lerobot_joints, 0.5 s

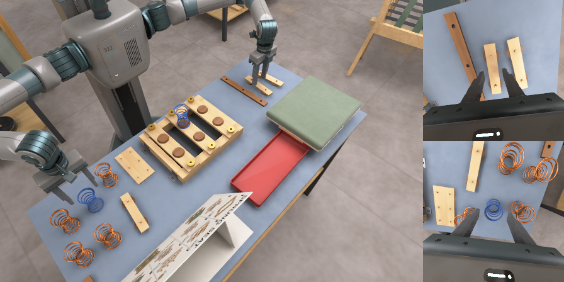R joints 120 70 -109 108 -78 95 37, 519 -456 983, 0 0 -100, 0 -100 0, 78. L joints 104 68 -102 107 95 -90 -146, 546 439 910, 0 0 -100, 8 100 0, 50. Torso joints 611. Base. Camera 1087 -395 1771, -42 39 -82, 70 71 -2
{"right_j1.pos": 120.0, "right_j2.pos": 69.9, "right_j3.pos": -109.4, "right_j4.pos": 108.1, "right_j5.pos": -78.1, "right_j6.pos": 95.1, "right_j7.pos": 36.9, "right_grip.pos": 61, "left_j1.pos": 104.3, "left_j2.pos": 67.7, "left_j3.pos": -101.6, "left_j4.pos": 106.8, "left_j5.pos": 95.4, "left_j6.pos": -89.7, "left_j7.pos": -145.9, "left_grip.pos": 39, "t1.pos": 611.3, "forward.pos": 0.0, "left.pos": 0.0, "turn_left.pos": 0.0}

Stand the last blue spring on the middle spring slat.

{"right_j1.pos": 113.1, "right_j2.pos": 71.1, "right_j3.pos": -112.3, "right_j4.pos": 110.1, "right_j5.pos": -83.2, "right_j6.pos": 87.4, "right_j7.pos": 37.2, "right_grip.pos": 61, "left_j1.pos": 104.3, "left_j2.pos": 67.7, "left_j3.pos": -101.6, "left_j4.pos": 106.8, "left_j5.pos": 95.4, "left_j6.pos": -89.8, "left_j7.pos": -145.9, "left_grip.pos": 39, "t1.pos": 610.8, "forward.pos": 0.0, "left.pos": 0.0, "turn_left.pos": 0.0}
